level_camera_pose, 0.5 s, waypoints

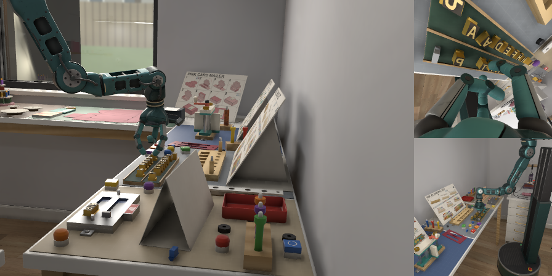R -174 319 1308, -5 91 -42, -10 -42 -90, 32, tips 0 30 107, 18 11 153, -19 11 153. Base. Camera 372, 1 20 98, 100 -4 0
R456580577495591458490458410032t500500500i500500500m500500500 B500500500

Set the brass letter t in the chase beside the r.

R456585577495591458489458410031t500500499
